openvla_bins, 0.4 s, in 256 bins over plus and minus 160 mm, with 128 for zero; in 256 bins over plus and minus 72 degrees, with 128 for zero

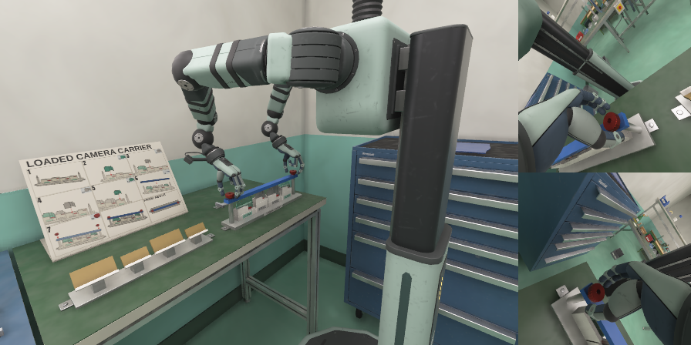R 143 -8 1087, 4 97 25, 89 8 -45, 43, tips 12 12 104, 20 67 105, 5 67 106, -8 34 55. L -94 68 837, 5 97 25, -90 -7 43, 42, tips 13 -11 105, 19 -66 105, 6 -67 105, -9 -34 55. Base. Camera 391, -4 -97 -25

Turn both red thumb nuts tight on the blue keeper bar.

128 128 128 128 128 128 116 128 132 128 128 125 128 128 124 127 128 128 128 128 128 128 128 128 128 116 128 124 128 128 131 128 128 131 128 128 128 128 128 128 128
